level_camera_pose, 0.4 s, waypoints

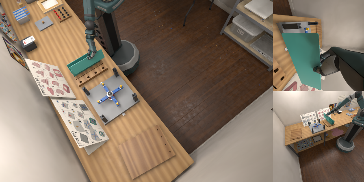R -454 1022 779, -58 70 -41, 58 0 -81, 0, tips 15 42 124, 24 54 125, 6 54 125. Base. Camera 2100, -7 90 42, 100 8 0
R386756445442570459558500419000t500500500i500500500m500500500 B500500500

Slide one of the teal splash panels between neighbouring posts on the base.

R387756445442570459558500419000t502519492i498491496m499490495 B610500499
